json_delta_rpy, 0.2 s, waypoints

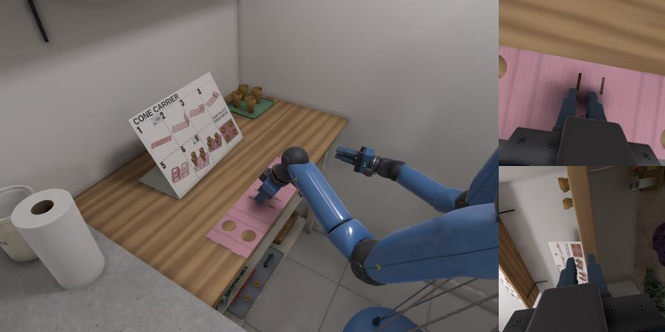R 548 -358 862, 98 17 0, 0 0 -100, 20. L 620 52 880, 45 7 -89, 15 -99 0, 20. Base. Camera 193 610 1591, 50 -58 -64, -76 -65 0

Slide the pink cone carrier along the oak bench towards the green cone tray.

{"right": {"position": {"x": 0.4, "y": -0.2, "z": -0.4}}, "left": {"position": {"x": -0.5, "y": -19.5, "z": -3.3}, "rotation": {"roll": -0.2, "pitch": 0.2, "yaw": -0.1}}, "base": {"forward": -0.1, "left": 0.1, "turn_left": 0.0}}
